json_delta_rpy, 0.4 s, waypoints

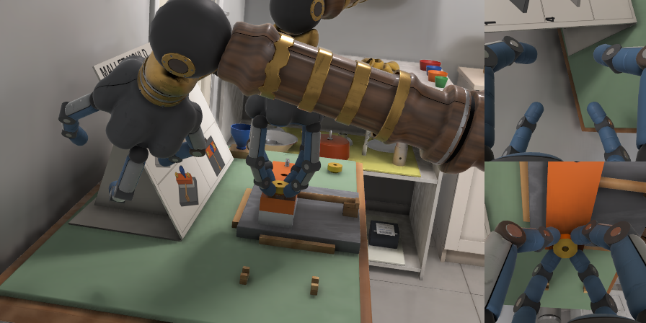R 585 55 100, -1 1 -100, -93 38 1, 25, tips 0 -22 179, 23 0 178, 0 22 178, -22 0 179. L 731 285 191, 59 -48 -65, -76 -60 -25, 99, tips 0 59 179, 59 0 179, 0 -59 179, -59 0 179. Camera 250 993 470, 38 -87 -32, -90 -42 8

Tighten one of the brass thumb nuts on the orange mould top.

{"right": {"position": {"x": 0.0, "y": -0.2, "z": 0.0}, "rotation": {"roll": -0.4, "pitch": -0.2, "yaw": -49.2}, "grip": 0.05, "thumb": {"thumb_x": 0.0, "thumb_y": 9.0, "thumb_z": -4.3}, "index": {"index_x": -11.0, "index_y": -1.0, "index_z": -5.0}, "middle": {"middle_x": 0.3, "middle_y": -13.0, "middle_z": -6.4}, "ring": {"ring_x": 14.3, "ring_y": 0.0, "ring_z": -7.4}}, "left": {"position": {"x": 0.2, "y": -0.6, "z": 0.4}, "rotation": {"roll": 0.0, "pitch": 0.4, "yaw": 0.0}, "grip": 0.51, "thumb": {"thumb_x": 0.0, "thumb_y": 0.8, "thumb_z": 0.0}, "index": {"index_x": 0.2, "index_y": -0.1, "index_z": 0.0}, "middle": {"middle_x": 0.5, "middle_y": -0.5, "middle_z": -0.1}, "ring": {"ring_x": -0.3, "ring_y": -0.2, "ring_z": 0.0}}}
